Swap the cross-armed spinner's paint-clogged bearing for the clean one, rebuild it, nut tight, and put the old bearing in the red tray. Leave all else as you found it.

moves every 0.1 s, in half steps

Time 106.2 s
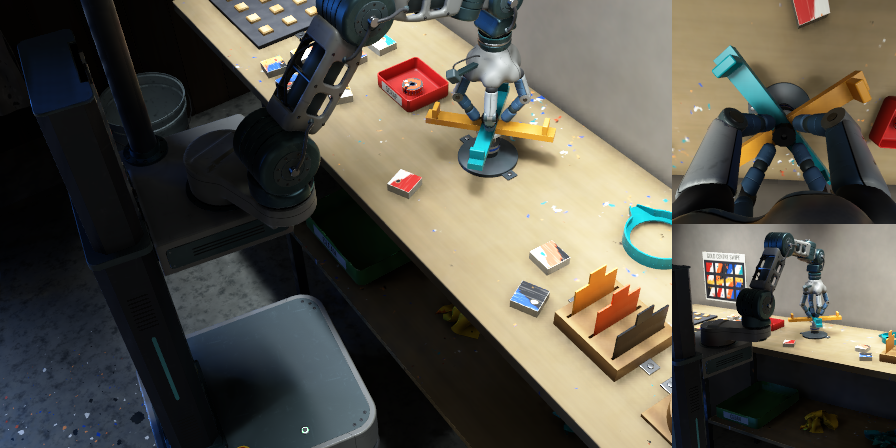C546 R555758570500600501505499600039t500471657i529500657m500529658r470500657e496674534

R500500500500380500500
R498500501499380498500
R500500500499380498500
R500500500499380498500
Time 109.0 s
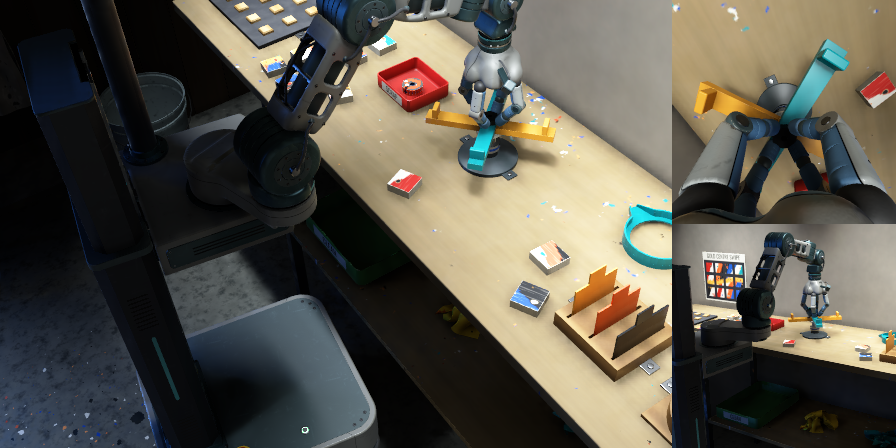C546 R555759571500600500426500567023t500480656i521500657m500521657r479500657e496673534

R500498500500620500500
R500498500500618500500
R500498500500618500500
R500498500500620500500
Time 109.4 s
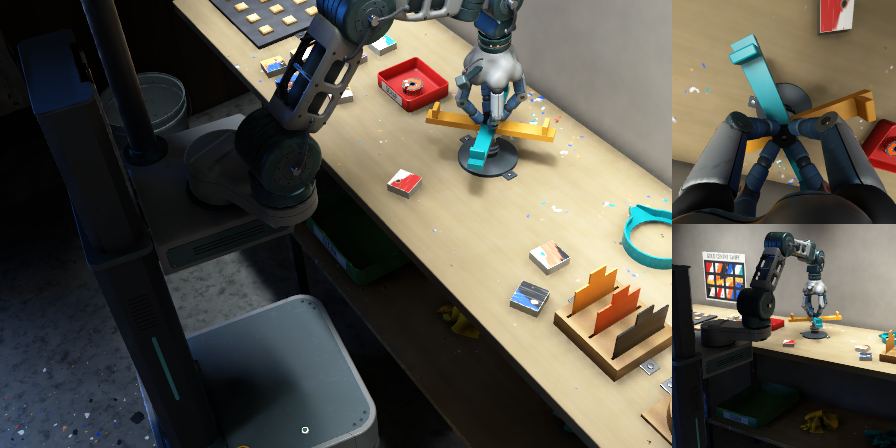C546 R555759570500600500504500600023t500480656i521500657m500521657r479500657e496673534

R501498502500620500500
R501498502500620500500e500502500
R501498502500618500500
R500498500502618499500
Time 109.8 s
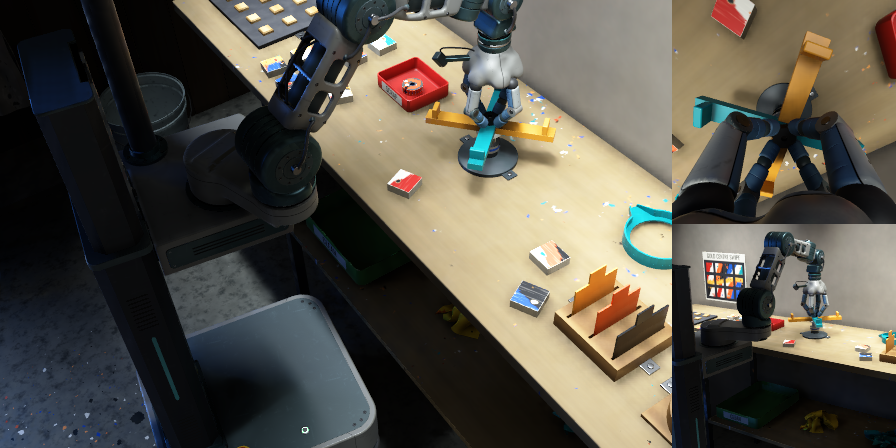C546 R555759571500600500579500561023t500480657i521500657m500521657r479500657e496673535

R503498501502620499500
R503498501500620500500
R503498501501620502500
R502498499501620502500e501502497
